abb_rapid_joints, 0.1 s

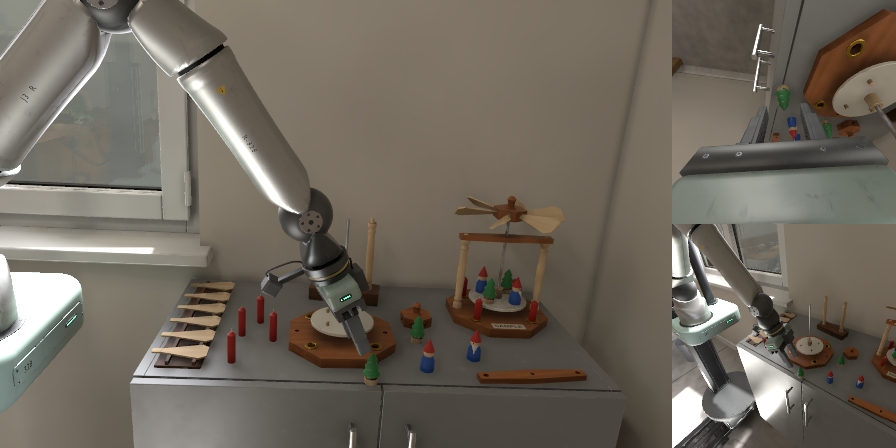R joints 7 35 13 112 -11 11 -3, 605 56 84, 39 11 -91, -26 97 1, 44. Torso joints 524. Camera 522 -693 492, 5 96 -29, 100 -4 5
MoveAbsJ [6.7,35.2,12.9,111.5,-10.5,10.7,-2.7], vmax, fine, tool0;
g_MoveTo 44.1;
Set_torso [524.0];

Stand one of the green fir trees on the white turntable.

MoveAbsJ [6.2,36.6,12.3,110.8,-10.7,9.9,-2.7], vmax, fine, tool0;
